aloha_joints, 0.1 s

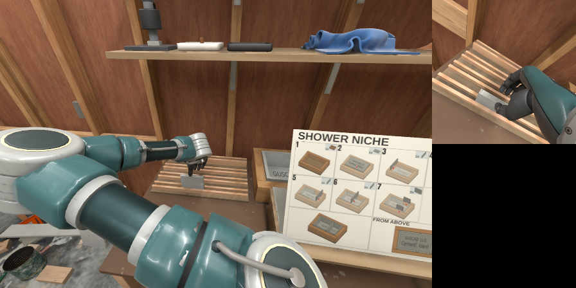R joints 105 -7 108 122 -53 -52 -60, 389 -510 134, 19 7 -98, 35 -94 1, 24, tips 15 27 124, 21 66 125, 4 68 125, -12 65 122, -27 67 109. Torso joints 716. Base. Head -66 33. Camera 90 -84 597, 34 -76 -55, -91 -41 0
[1.840, -0.119, 1.894, 2.125, -0.930, -0.916, -1.039, 0.25, 0.015, 0.027, 0.124, 0.021, 0.066, 0.125, 0.004, 0.068, 0.125, -0.012, 0.065, 0.122, -0.027, 0.067, 0.109, 0.716, 0.000, 0.000, 0.000, -1.152, 0.576]

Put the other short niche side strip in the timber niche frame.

[1.854, -0.081, 1.972, 2.112, -0.858, -0.871, -1.118, 0.22, 0.015, 0.029, 0.124, 0.021, 0.064, 0.126, 0.004, 0.066, 0.125, -0.012, 0.064, 0.122, -0.027, 0.066, 0.109, 0.716, 0.000, 0.000, 0.000, -1.151, 0.577]
